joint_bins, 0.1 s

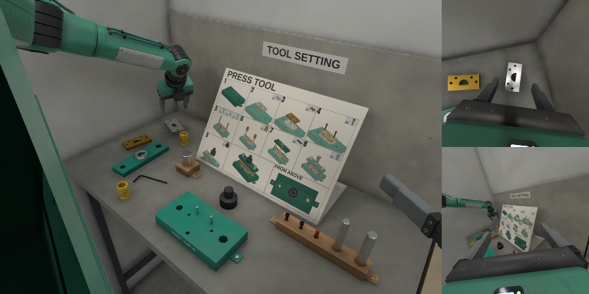R joints 6 15 -18 116 -102 50 -48, 526 -18 315, 40 92 -7, 92 -40 -5, 110. L joints 37 67 -57 63 53 -62 -94, 537 760 101, 7 41 -91, 99 -15 1, 73. Torso joints 862. Base. Camera 150 -91 555, 47 68 -56, 82 -57 0

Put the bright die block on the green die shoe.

128 128 128 128 128 128 128 255 129 122 128 115 127 133 125 169 128 128 128 128
